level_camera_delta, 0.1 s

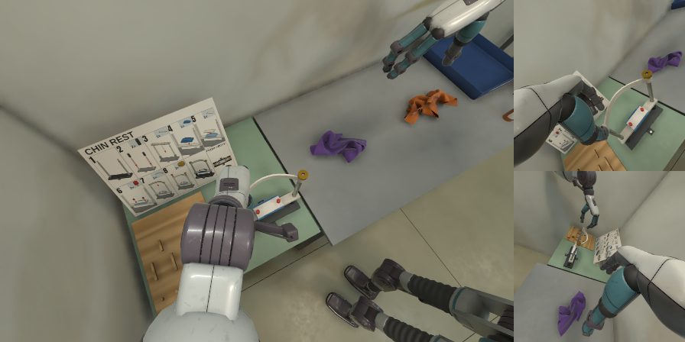R 376 402 447, 0 100 0, -98 0 -22, 119, tips 21 -14 152, 30 130 154, 6 130 155. L -47 535 157, -1 100 -2, 11 -2 -99, 39, tips 22 -28 153, 34 -88 155, 9 -87 154. Base. Camera 837, -2 91 40, 100 2 0

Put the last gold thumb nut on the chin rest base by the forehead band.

R500500500500500500500t500500500i500500500m500500500 L459504477501481501501t500501500i500500500m500500500 B500500500
